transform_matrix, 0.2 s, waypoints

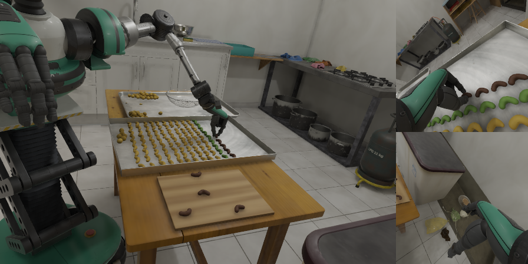R 488 -167 337, 0 0 -100, 100 0 0, 96, tips 15 -12 123, 21 106 124, 4 106 125, -13 107 122, -28 104 102. L 354 586 23, -1 1 -100, -34 -94 0, 0, tips 14 -35 125, 16 -56 126, 7 -44 67, -10 -42 59, -22 -40 53. Base. Camera 903 -307 490, -54 74 -41, 76 63 13
right matrix: 0.000 1.000 0.002 0.488 1.000 0.000 0.001 -0.167 0.001 0.002 -1.000 0.337; gripper: 0.096; thumb: 0.015 -0.012 0.123; index: 0.021 0.106 0.124; middle: 0.004 0.106 0.125; ring: -0.013 0.107 0.122; little: -0.028 0.104 0.102
left matrix: 0.939 -0.343 -0.008 0.354 -0.343 -0.939 0.008 0.586 -0.010 -0.005 -1.000 0.023; gripper: 0.000; thumb: 0.014 -0.035 0.125; index: 0.016 -0.056 0.126; middle: 0.007 -0.044 0.067; ring: -0.010 -0.042 0.059; little: -0.022 -0.040 0.053
base: 0.000 0.000 0.000

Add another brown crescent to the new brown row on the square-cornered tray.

right matrix: 0.000 1.000 -0.001 0.488 1.000 0.000 -0.001 -0.167 -0.001 -0.001 -1.000 0.337
left matrix: 0.939 -0.343 -0.007 0.354 -0.342 -0.939 0.011 0.587 -0.010 -0.008 -1.000 0.020; gripper: 0.010; thumb: 0.014 -0.028 0.125; index: 0.015 -0.064 0.126; middle: 0.007 -0.044 0.068; ring: -0.010 -0.042 0.061; little: -0.022 -0.040 0.055
base: 0.000 0.000 0.001
